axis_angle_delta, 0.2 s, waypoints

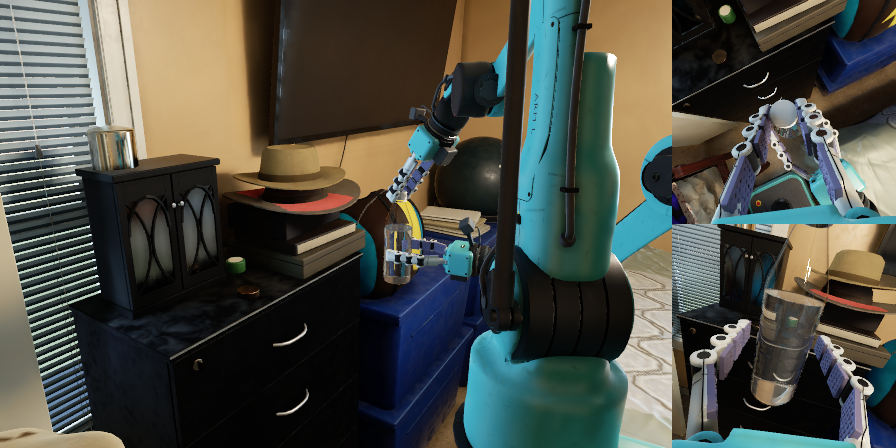R 438 557 151, -17 98 0, 98 17 0, 80. L 436 557 282, 15 55 -82, 97 -26 0, 30. Camera -428 120 498, 78 55 -29, 57 -82 0

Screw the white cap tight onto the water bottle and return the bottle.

right position: 0.0 -0.1 0.0; rotation: 0.32 0.70 -0.64 0.2; gripper: 11.6
left position: -0.1 0.4 0.2; rotation: 0.17 0.94 0.28 0.4; gripper: 1.8
